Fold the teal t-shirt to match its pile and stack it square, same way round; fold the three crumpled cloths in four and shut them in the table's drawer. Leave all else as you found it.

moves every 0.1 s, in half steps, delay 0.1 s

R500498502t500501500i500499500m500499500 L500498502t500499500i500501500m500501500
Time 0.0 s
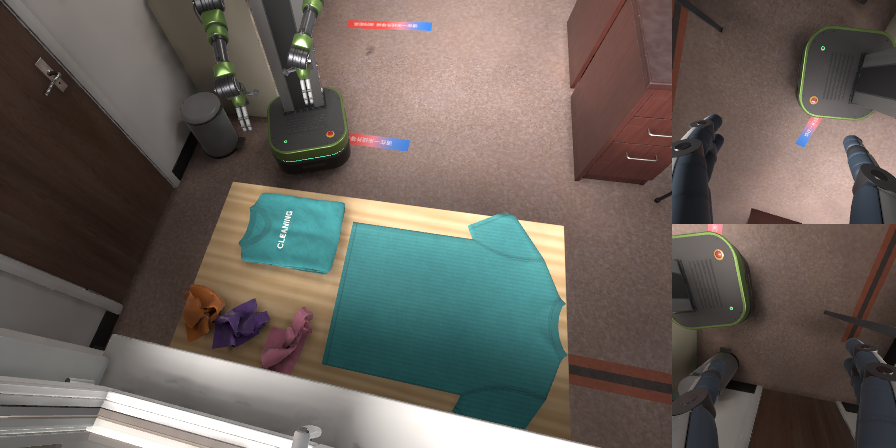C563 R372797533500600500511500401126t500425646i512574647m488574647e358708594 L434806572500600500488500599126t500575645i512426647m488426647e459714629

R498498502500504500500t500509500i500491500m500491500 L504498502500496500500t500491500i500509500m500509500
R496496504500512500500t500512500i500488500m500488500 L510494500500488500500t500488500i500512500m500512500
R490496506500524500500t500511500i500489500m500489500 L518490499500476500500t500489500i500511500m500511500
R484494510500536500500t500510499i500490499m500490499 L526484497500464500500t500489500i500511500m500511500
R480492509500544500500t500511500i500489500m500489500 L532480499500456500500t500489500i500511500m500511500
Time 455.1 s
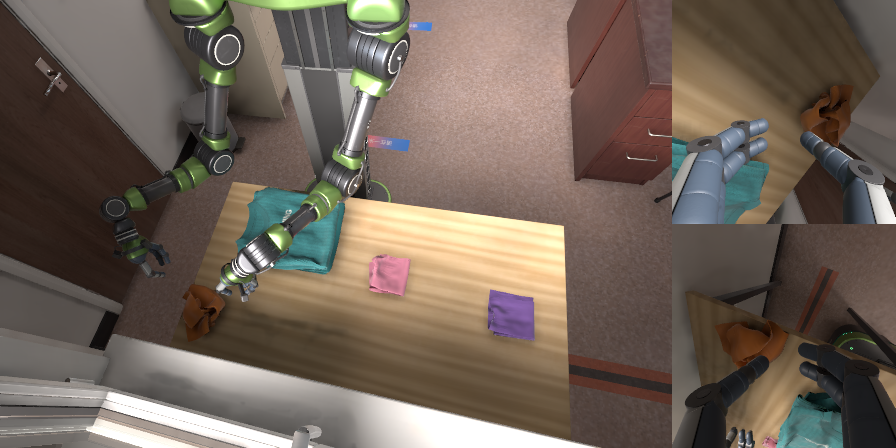C563 R327776356525595481485523596031t500475645i512524646m488524646e370748444 L393775335470595490411468467034t500526645i512475646m488475646e478744414

R477534472504522484500 L491508484507484515500
R487520483 L497504490
hold
hold
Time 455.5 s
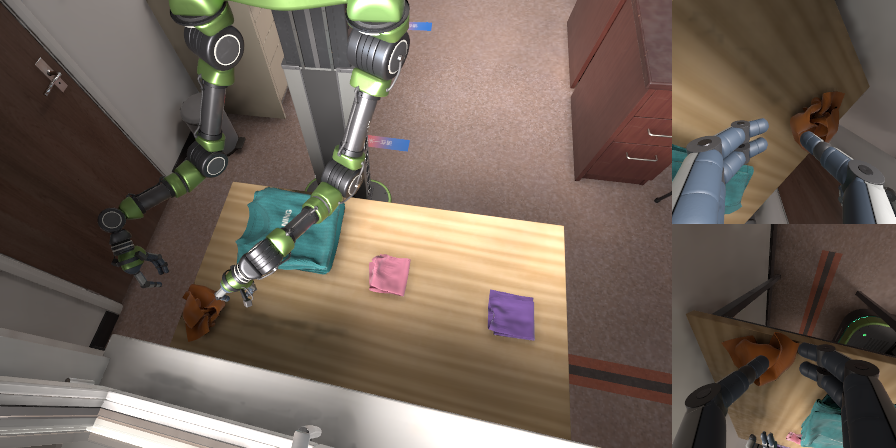C563 R323781351531593480498522598031t500475645i512524646m488524646e366745441 L391776332463593491417463459034t500526645i512475646m488475646e478744413

hold
L501500502
R502508501e499510498 L501508502e497508497
R502524501e499526498 L501526502e497524497
R502544501e499542498 L502544501e499542498
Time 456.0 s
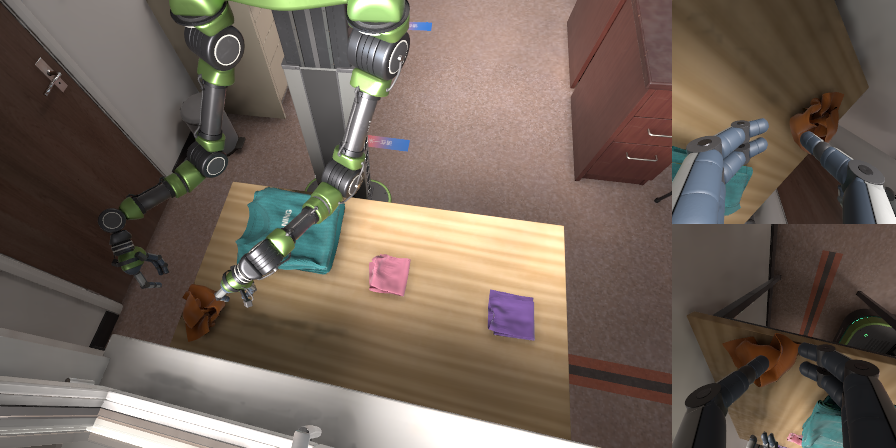C563 R323782351530593479498522598031t500475645i512524646m488524646e366745440 L391777332463592491417463458034t500526645i512475646m488475646e478744413

R502554501e499552498 L502556501e499550498
R502556501e499554498 L502556501e499554498
R502546501e499552498 L502546501e499552496
R502528501 L503528503
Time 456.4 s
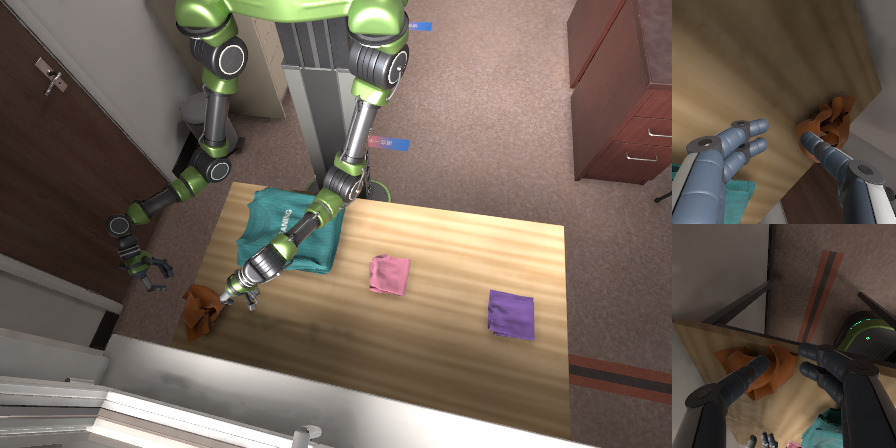C563 R323791351531593480498522598031t500475645i512524646m488524646e366752441 L391786332463593491417463458034t500526645i512475646m488475646e478752413

hold
L502500501
R503498503
hold
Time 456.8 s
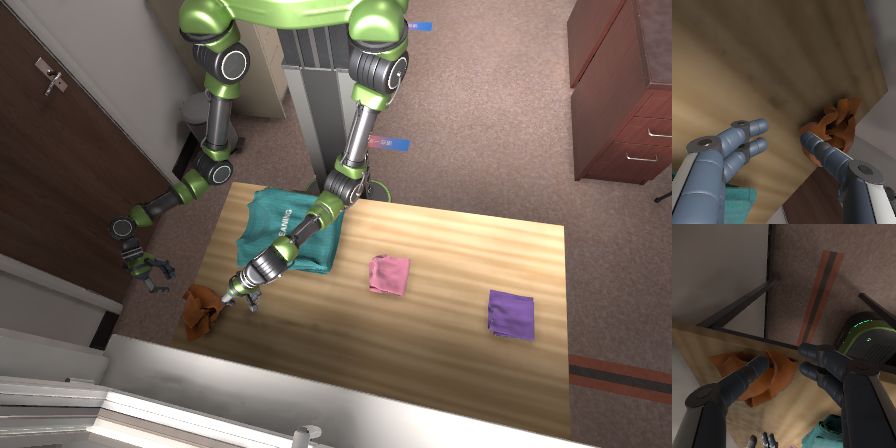C563 R323794351531593479498522598031t500475645i512524646m488524646e366757440 L391789332463593491417463458034t500526645i512475646m488475646e478756413

hold
hold
R501492504499500502500 L498498501496504499500t500495500i500504500m500504500
R500486508499498504500 L492498500493510498500
R498478515498496507500 L485498498486516496500t500495500i500504500m500504500
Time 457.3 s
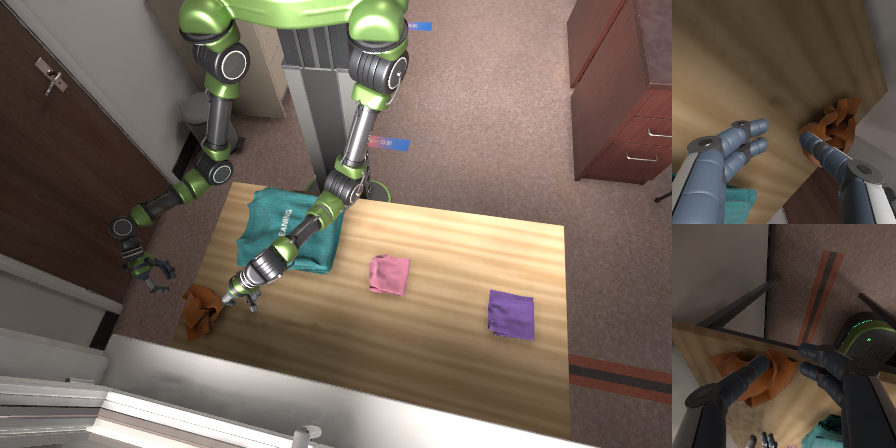C563 R323793351530593479498522597031t500475645i512524646m488524646e366757441 L391789332463593490417463460030t500524645i512477646m488477646e478756413

R498472520497492509500 L479498498482522495500t500498500i500501500m500501500
R498470521495492510500 L476498497479526494500t500494498i500505499m500505499
R498466521495492512500 L474498495479526494500t500498500i500501500m500501500
R498466521495492512500 L474498495479526494500t500494498i500504499m500505499
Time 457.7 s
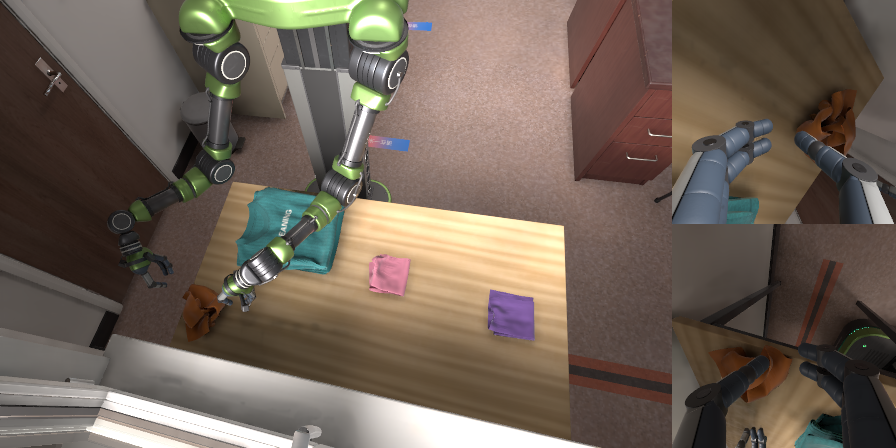C563 R322789354526594478493524597031t500475645i512524646m488524646e367758442 L387789331465593485411462474021t500519644i512480646m488480646e476755412

R496466522495492512500 L474498495477526494500t500500501i500500501m500500501
R496466522495492512500 L476498497477528494500t500503501
R498466521495492512500 L475498495477528494500i500499501
R498466521495490512500 L475496495477528494500
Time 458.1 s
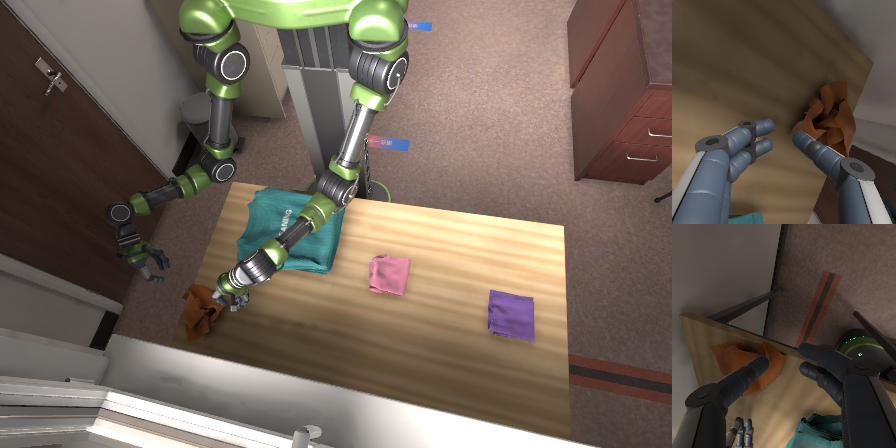C563 R321784357520595477487526596031t500475645i512524646m488524646e368759444 L383789330466592479407463493021t500519645i512481647m488481647e474753410

R498466521497490511500 L474500495479526494500
R499464525497488511500 L475502495479526494500
R500460529496486514500 L474504495481526493500
R502458535496484514500 L476508497481524491500
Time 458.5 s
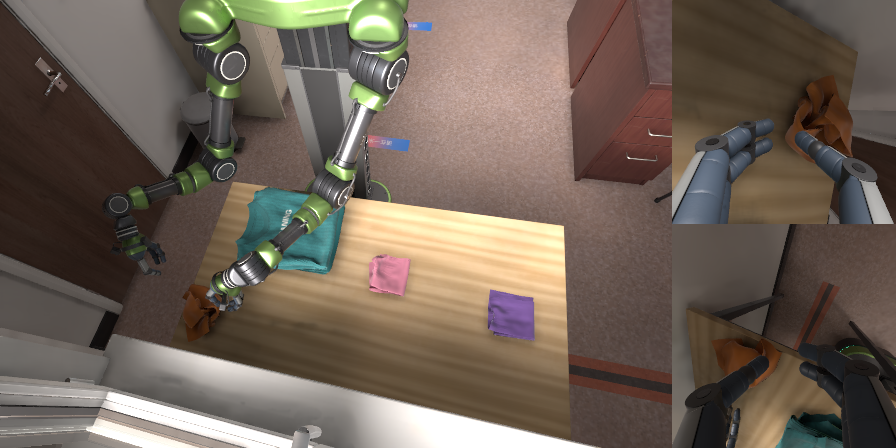C563 R321779360515596476480527594031t500475645i512524646m488524646e368760445 L378789329465590473406467512023t500520645i512481647m488481647e470750408

R503456537496482516500 L475508495482524489500
R505456538496482516500 L477508494482522489500
R505456536496480516500 L477508494482522489500
R505456536496482516500 L477510494482524489500
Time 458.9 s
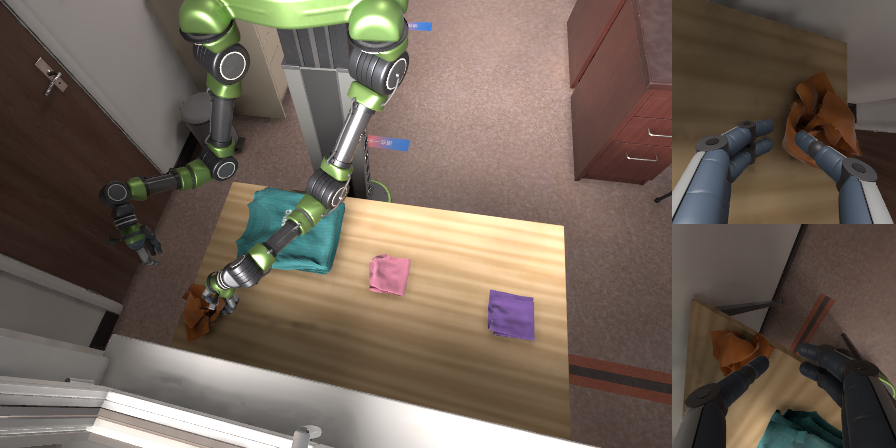C563 R321772366509596475468527591031t500475645i512524646m488524646e369760447 L373791327467589468407475527023t500520645i512481647m488481647e467746405

R503456537496482516500 L478510496482524489500
R504462532498484513500 L480508496485520492500
R504472526498486509500 L485504498488514493500
R503482516 L493502498493508496500
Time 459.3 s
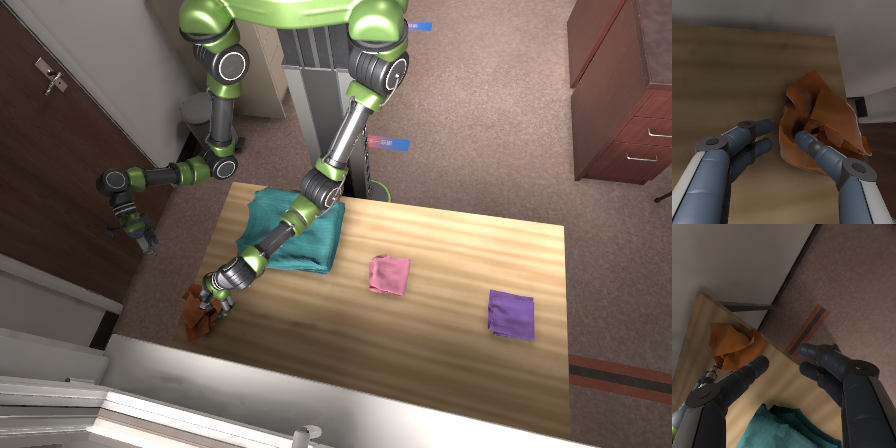C563 R321765372503596473457525586031t500475645i512524646m488524646e368761449 L370793326468588464410484541023t500520645i512481647m488481647e463742403

R502490508499496502500
L502498501498502501500
L502498501
hold
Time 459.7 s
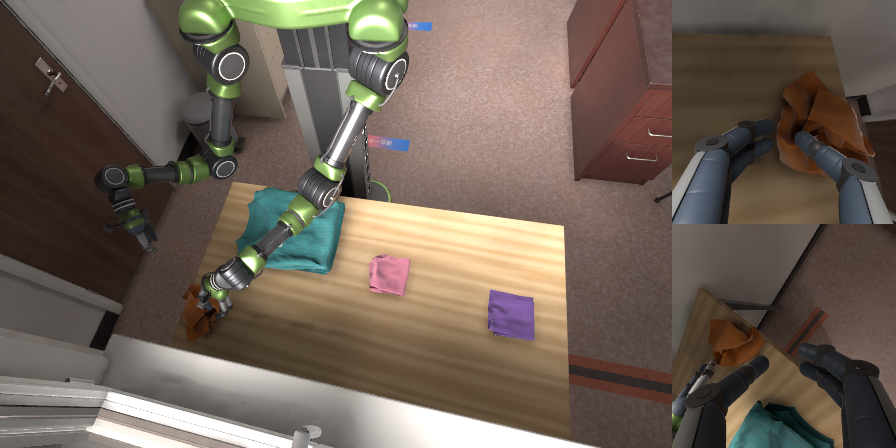C563 R321764373503596473454525585031t500475645i512524646m488524646e368761449 L369793326468587463411486544023t500520645i512481647m488481647e461741402

hold
R508502493501496502500t500497500i500503500m500503500 L509492503500498500500
R516506483502490506500 L518486505502496501500
R526510467503480510500m500502500 L531476507505492503500
R533514457504474513500 L542470506506490505500
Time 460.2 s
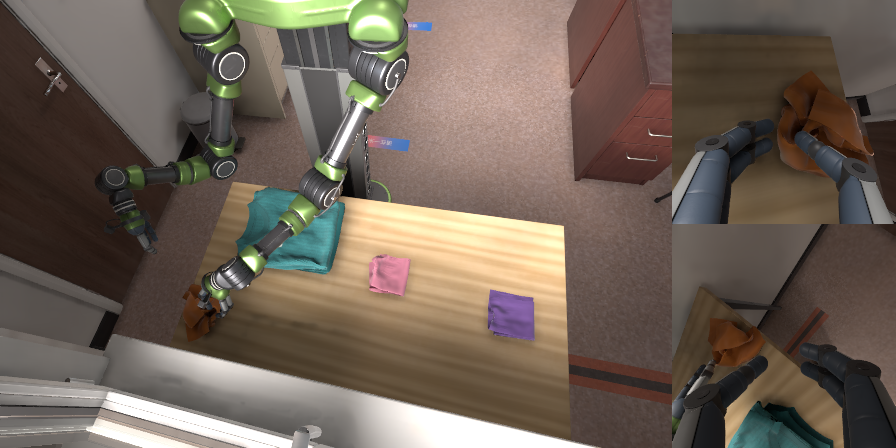C563 R322764372502596473452525584035t500473645i512526646m488526647e368761449 L369792326468587463411486543023t500520645i512481647m488481647e462742403

R537516449503470516500 L547466509506488505500
R540518446503468516500 L549464510506486505500
R538518447503468516500 L547462511507486504500
R538518447505468515500 L549462510507486504500
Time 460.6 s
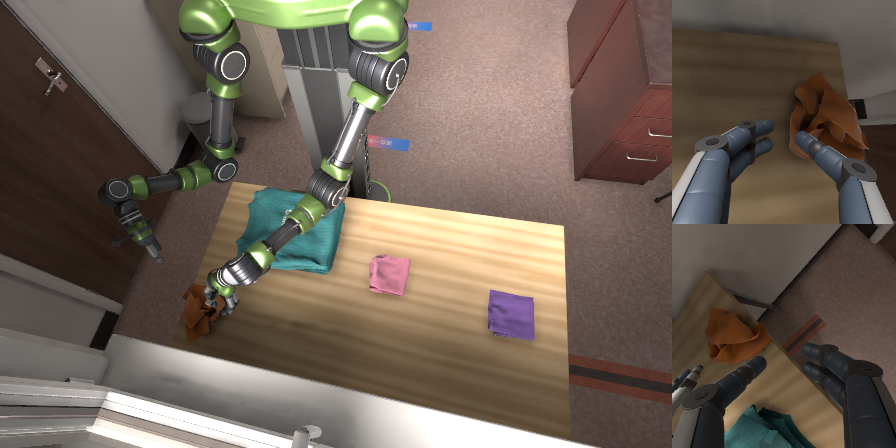C563 R327767364499597475438518576037t500472645i512527646m488526647e369760444 L376787327468587463409482537023t500520645i512481647m488481647e468747406

R538518445503468516500 L547462509507488504500
R539518444503468516500 L548464508506488505500
R540518446503468516500 L548464508506488505500
R540518446505470515500 L549464510506488506500
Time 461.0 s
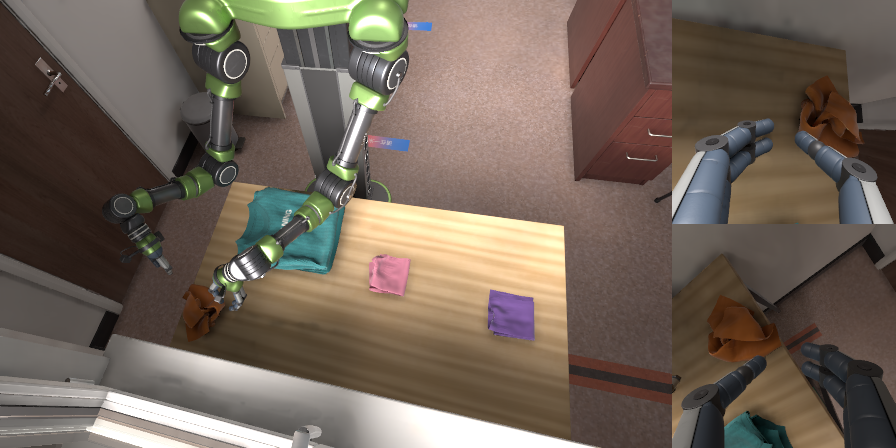C563 R333771355494597477423511563037t500472645i512527646m488526647e371758439 L384781329469588465407479529023t500520645i512481647m488481647e472752409

R539520450507472515500 L553466511508486506500
R538522453507472515500 L558468514508486506500
R539522457508474512500 L563472514510484505500
R540524459510476512500 L567472515510484505500
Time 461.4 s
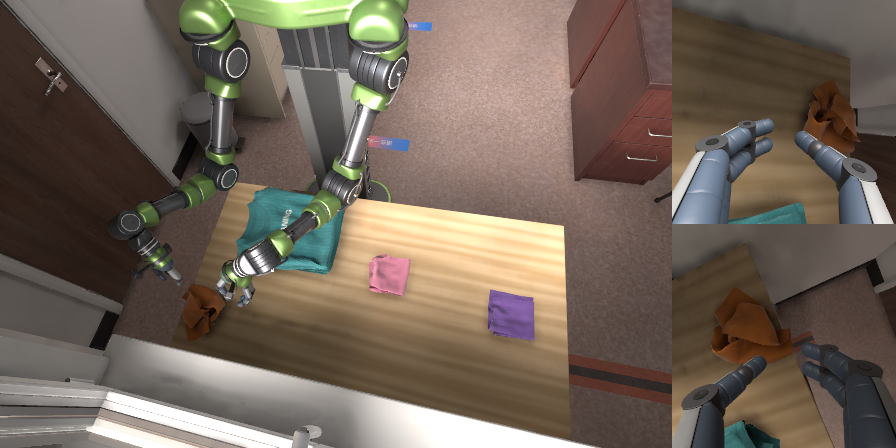C563 R339774346490597479413502550037t500472645i512527646m488526647e373755433 L392776330468589466406475521023t500520645i512481647m488481647e477755412

R540524461512476511500 L568474517510484505500
R538524461512476511500 L570476516510484505500
R538526461512476511500 L570474516510482505500
R538524459510478512500 L570476516510482505500
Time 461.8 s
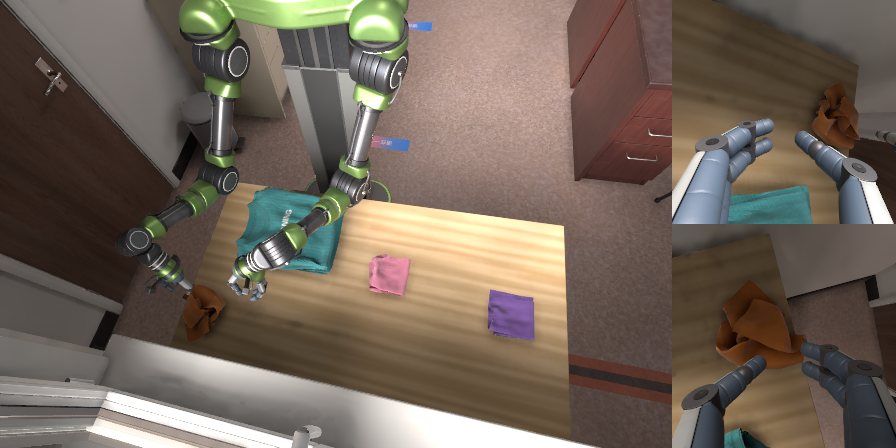C563 R345779339486598483407493536037t500472645i512527646m488526647e375753427 L403772333468589468405470511023t500520645i512481647m488481647e483759415

R540526461510478512500 L569474515510482505500
R540524461510478512500 L567474515510484505500
R540524461512476511500 L569474515511484507500
R538522461512476511500 L565476516511484507500
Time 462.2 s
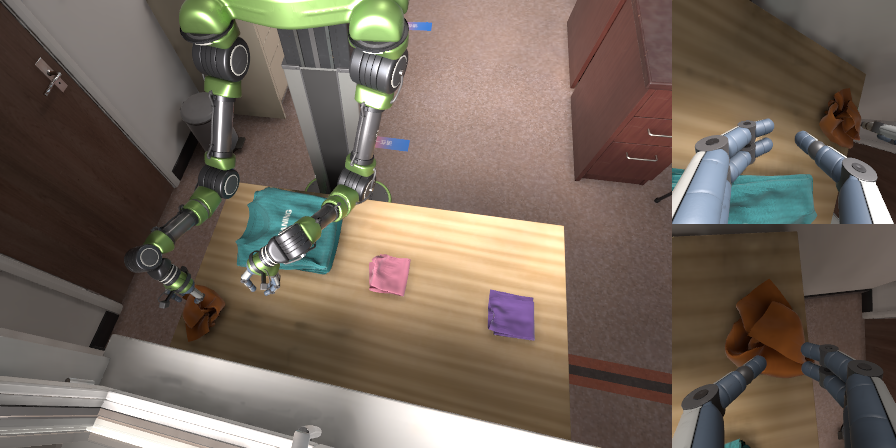C563 R351784332482597488404485523037t500472645i512527646m488526647e377749420 L415768335469590470406467500023t500520645i512481647m488481647e488762419

R532520467509480510500 L559480516510486505500
R526516475506484506500 L545484511507488502500
R515508487 L528488508
R509504495
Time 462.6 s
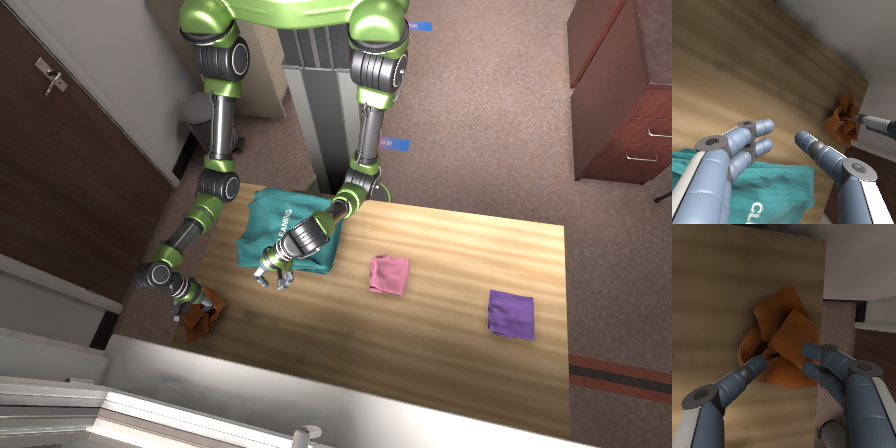C563 R356787326477597491403478511037t500472645i512527646m488526647e379745414 L424764337468591472407464490023t500520645i512481647m488481647e493764421

hold
hold
hold
R498502501501500502500
R498508501
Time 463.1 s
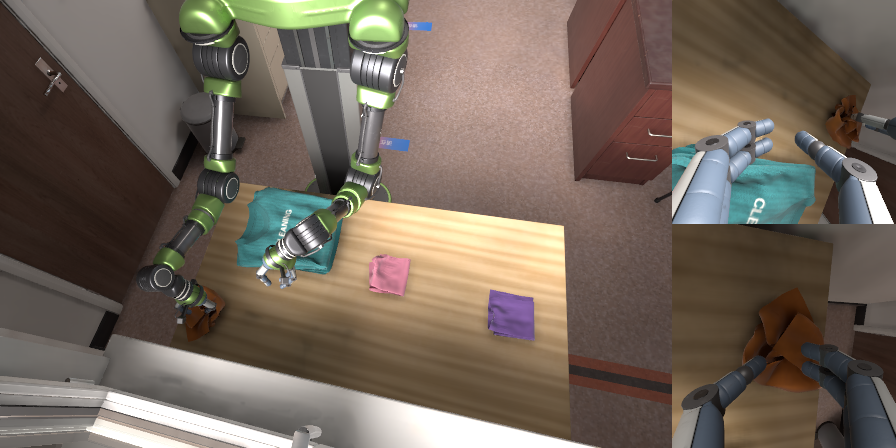C563 R357788325477597491403478509037t500472645i512527646m488526647e380744413 L426764338469591472407464488023t500520645i512481647m488481647e493764421

R496514499
R495520497
R493522498
R493526498
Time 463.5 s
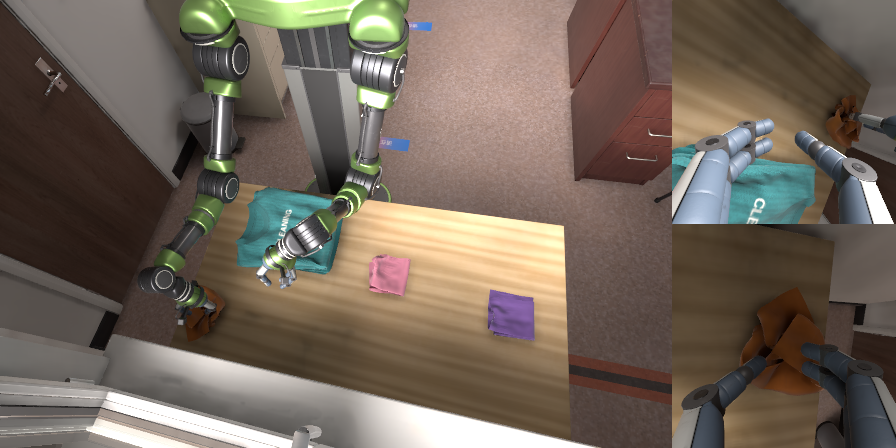C563 R356790325477597491403477508037t500472645i512527646m488526647e380744413 L426764338469591472407464488023t500520645i512481647m488481647e493764421

R496526499 L502500501501500502500
R498526499
R498520499
R498516499
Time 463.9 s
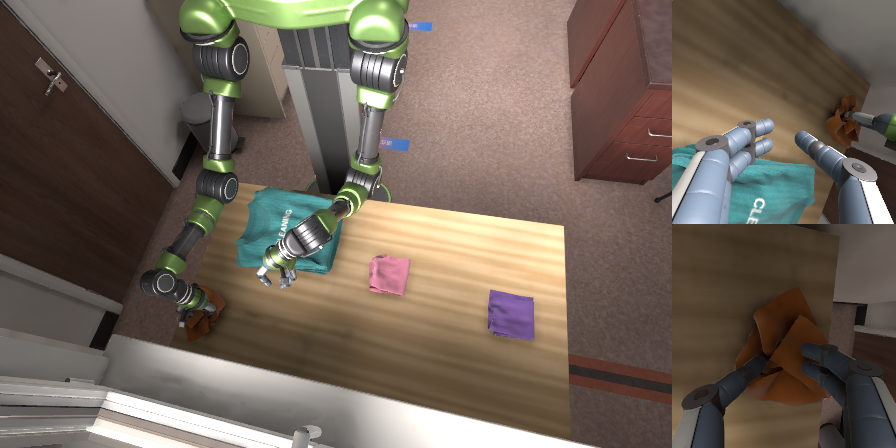C563 R355795324477597491403477508037t500472645i512527646m488526647e379743413 L426764337468591472407464488023t500520645i512481647m488481647e493764421

hold
R501504502
hold
hold
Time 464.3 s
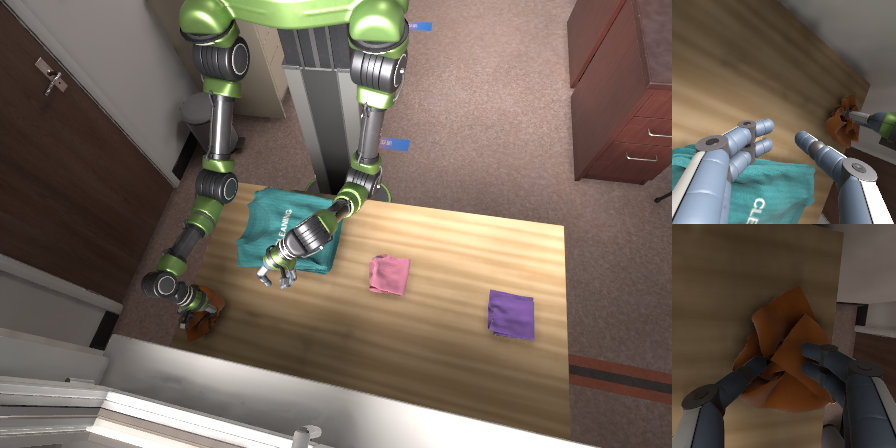C563 R355797324476597491403477509037t500472645i512527646m488526647e379743412 L426764337468591473408464488023t500520645i512481647m488481647e493764421

hold
Rt500504500i500496500m500496500
Ri500495500m500495500 L501498502
Rt500505500m500495500
Rt500505500i500495500m500495500
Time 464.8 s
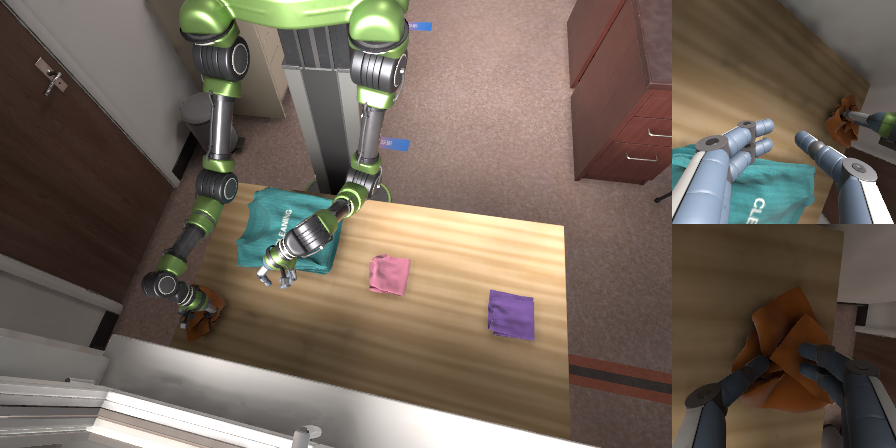C563 R355797324476597491403477508030t500475645i512523646m488523647e379743412 L426764337468591473408464488023t500520645i512481647m488481647e493764421

Ri500495500m500495500
Rt500504500i500495500m500495500
Rt500504500i500495500m500495500
Rt500504500i500495500m500495500
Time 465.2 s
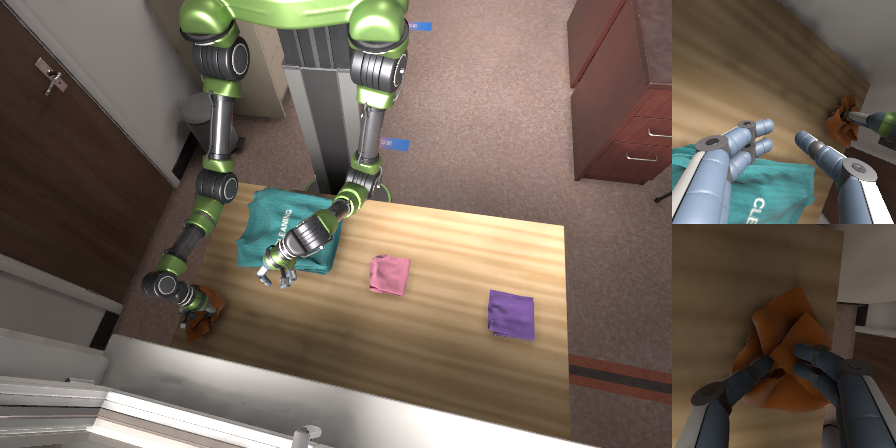C563 R355797324477597491403477508020t500480645i512518646m488517647e379743412 L426764337468591473408464488023t500520645i512481647m488481647e493764421

Rt500504500i500495500m500495500
Rt500504500i500495500m500495500
Rt500505500i500495500m500495500
Ri500495500m500495500
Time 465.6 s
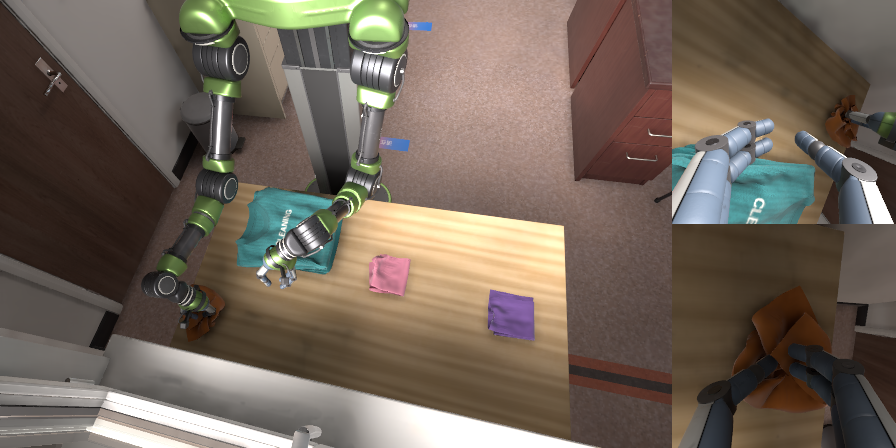C563 R355797324477597491403477508010t500485645i512512647m488512647e379743412 L426764337468591473408464488023t500520645i512481647m488481647e493764421

Rt500505500i500495500m500495500
Rt500505500i500495500m500495500
Rt500505500i500495500m500494500
Rt500505500i500495500m500494500
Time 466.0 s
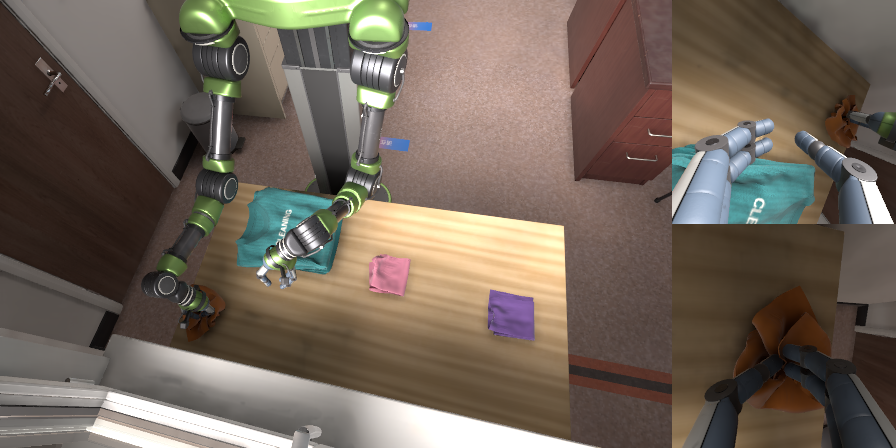C563 R355797324477597491403477508000t500491645i512507647m488507647e379743412 L426764337468591473408464488023t500520645i512481647m488481647e493764421

Rt500505500i500495500m500494500
Rt500506499i500495499m500495499
Rt500505498i500496498m500495498
Rt500510495i500491496m500490495
Rt500515493i500488495m500487494
Rt500516492i500487494m500486493
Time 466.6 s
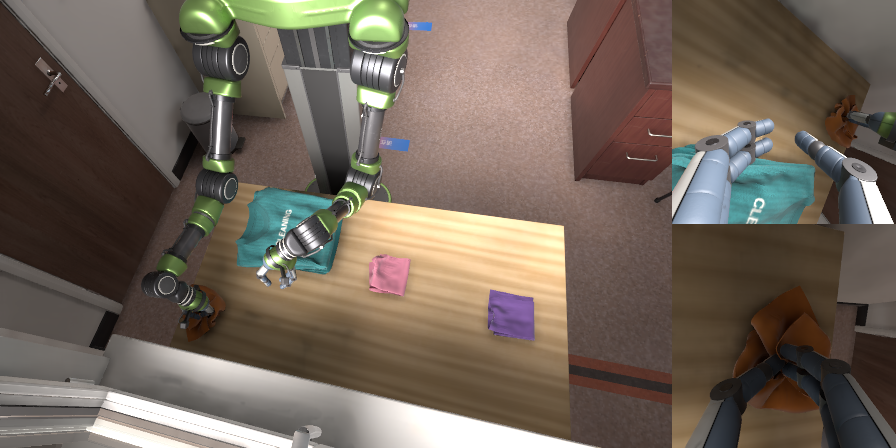C563 R355797324477597491403477508000t500492646i512505648m488504648e379743412 L426764337468591473408464488023t500520645i512481647m488481647e493764421

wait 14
R502488501498500501500
R503476503496502499500
R506460505495504497500
R506450506493506496500
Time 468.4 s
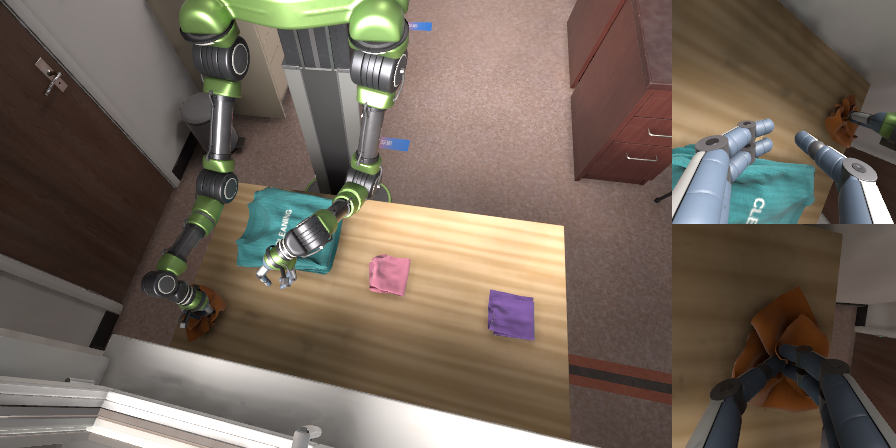C563 R355796324476597491403477509000t500493646i512504647m488504648e379743413 L426764337468591473408464488023t500520645i512481647m488481647e493764421

R508442506492506494500
R508440506489508493500
R511440507487508491500
R513440509485510492500
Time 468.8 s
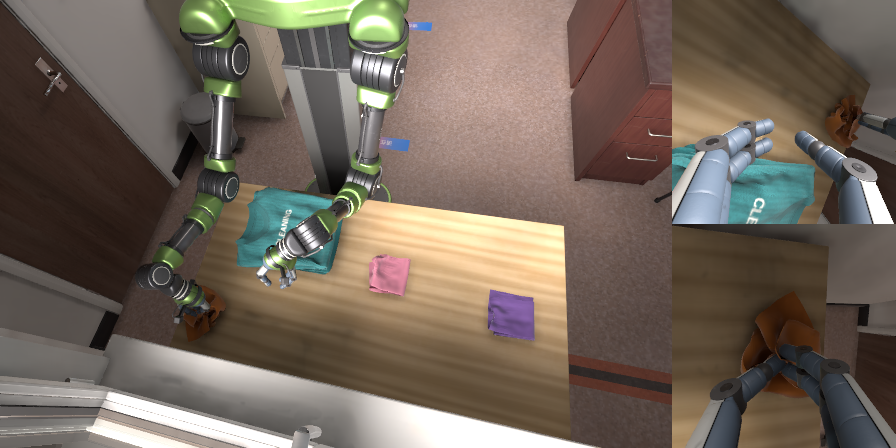C563 R356787325479597487403481513000t500493646i512504647m488504648e379745415 L426764338468591473408464488023t500520645i512481647m488481647e493764421

R516440510484510490500
R516440510484512490500
R516440510484512490500
R515442508483512491500
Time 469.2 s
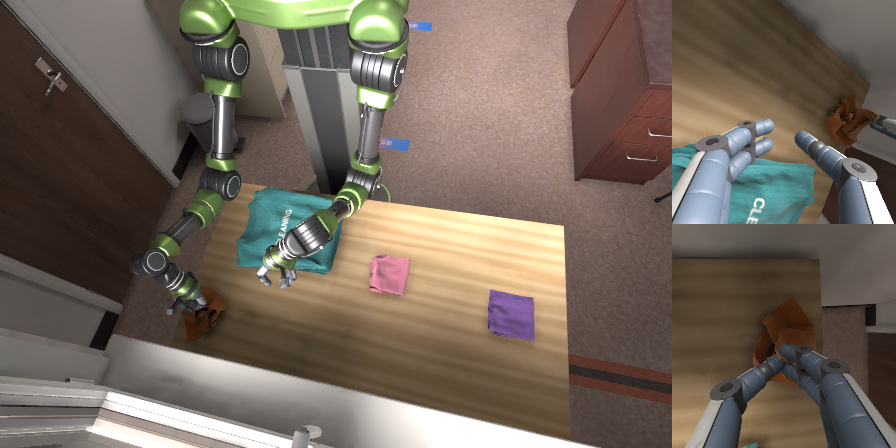C563 R358778326483596480403487520000t500493646i512504647m488504648e379748418 L426764338468591473408464488023t500520645i512481647m488481647e493764421

R517442509483510491500
R517442509483510491500
R517440509483510491500
R517442509484510490500
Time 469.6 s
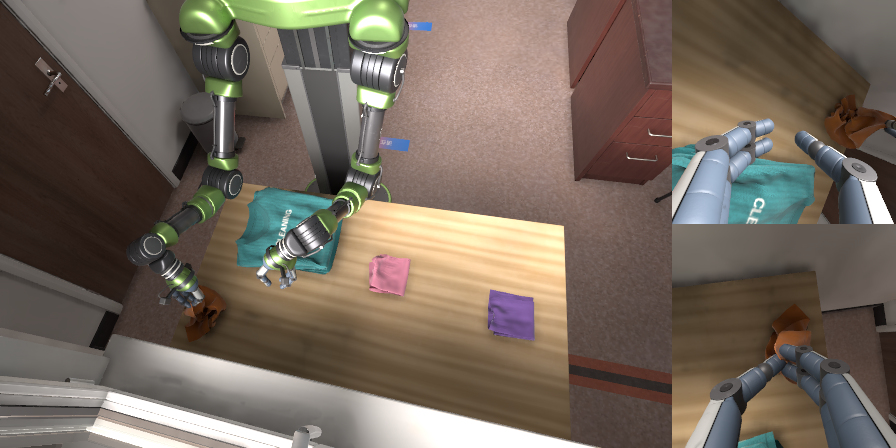C563 R361768326487595471404495527000t500493646i512504647m488504648e380750421 L426764337468591473408464488023t500520645i512481647m488481647e493764421

R517442509484510490500
R517442507484510490500
R512450507485510492500
R511462507488508495500
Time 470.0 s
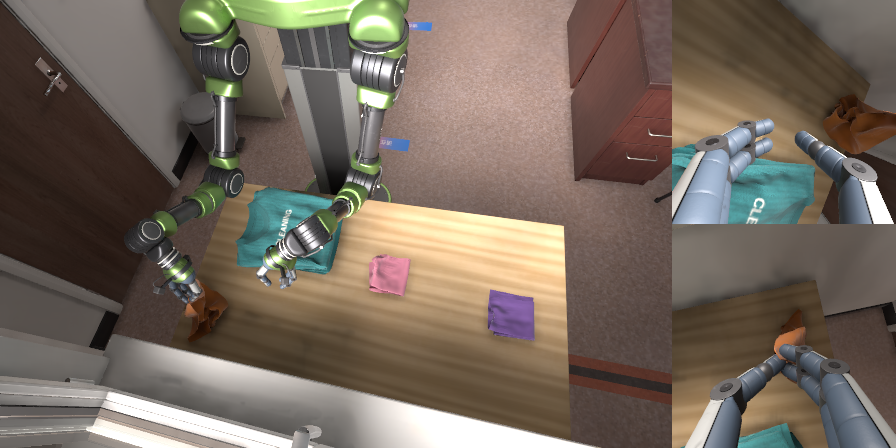C563 R363759327490592463406503533000t500493646i512504647m488504648e380752423 L426764337468591473408464488023t500520645i512481647m488481647e493764421

R508478506
R505488503
R502494501499500498500
hold
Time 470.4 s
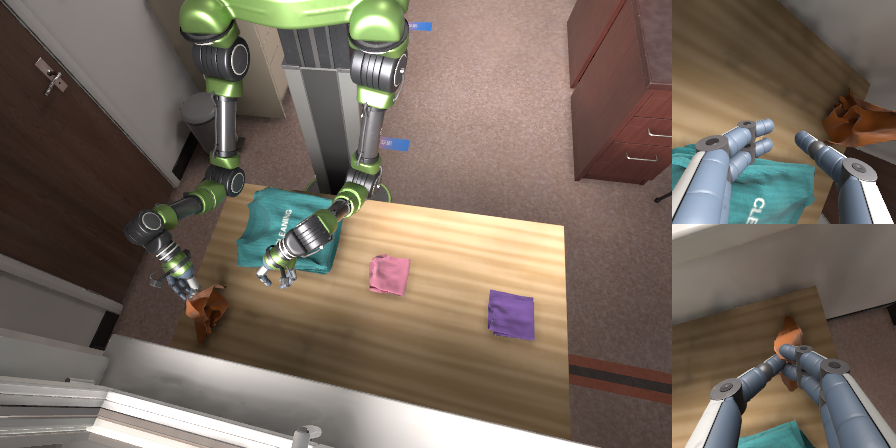C563 R365754328491591459407507536000t500493646i512504647m488504648e380753424 L426764338468591473408464488023t500520645i512481647m488481647e493764421

hold
hold
hold
R502494501 L502494501
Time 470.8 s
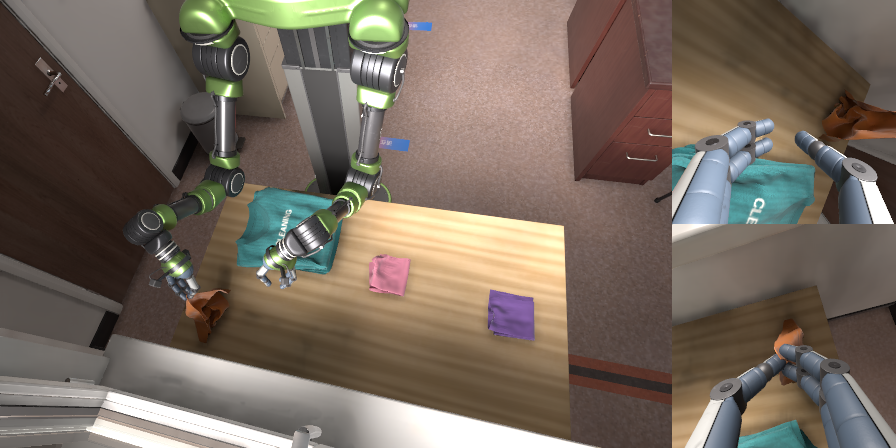C563 R365754328491591459407508536000t500493646i512504647m488504648e380753424 L426764337468591473408464488023t500520645i512481647m488481647e493764421

R502482501e499484498 L502480501e499484498
R502464501e499466498 L501462502e499466498
R501444502e499448498 L501444502e499450496
R501434504e499442496 L501436504e496442495
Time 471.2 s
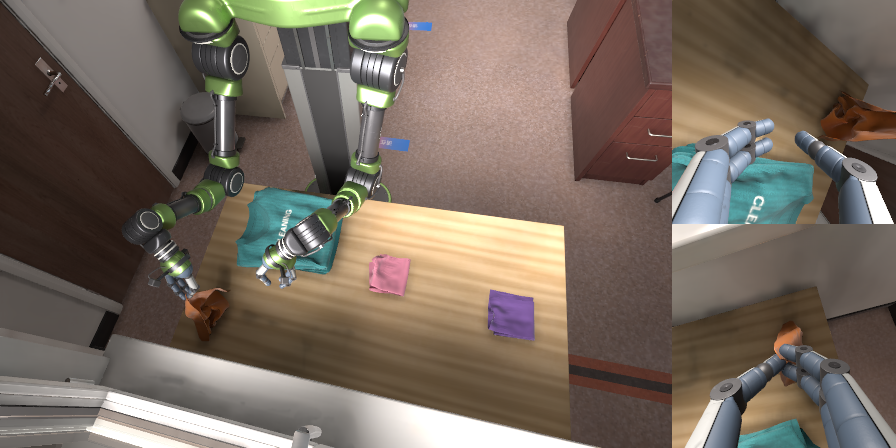C563 R365751328491591459407508536000t500493646i512504647m488504648e380751424 L426761337468591473408464488023t500520645i512481647m488481647e493762421

R501434504e499442496 L503436503e498442494
R501438502e499444496 L502440501e499444496
R501444502e499446498 L502444501e499446498
R502446501e500446500 L501448502e499446498
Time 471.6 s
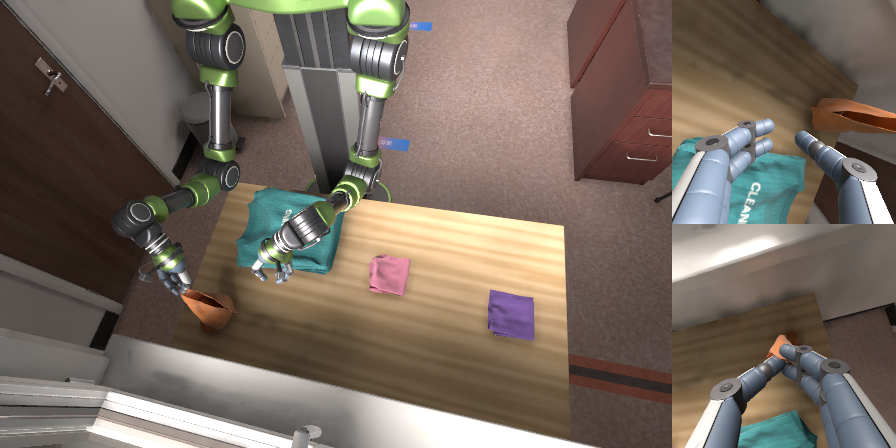C563 R365741328491591459407508536000t500493646i512504647m488504648e380741423 L426751338468591472408464488023t500520645i512481647m488481647e493753421

R502450501e502448501 L501450502e500446500
R502458501e504450505 L501458502e501448504
R501474502e503466503 Le501464504
hold
